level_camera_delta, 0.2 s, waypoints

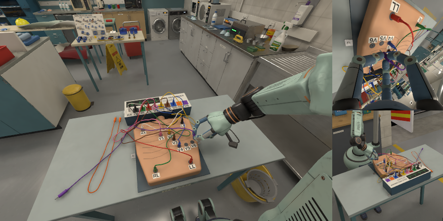R 127 451 291, -65 76 -1, -76 -65 3, 10, tips 0 -18 146, 11 1 145, -11 1 145. Base. Head -13 46. Camera 587, 0 72 70, 100 0 0

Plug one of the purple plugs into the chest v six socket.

R512522505501502513490t500500500i485498493m516499492 B500500500 E500500
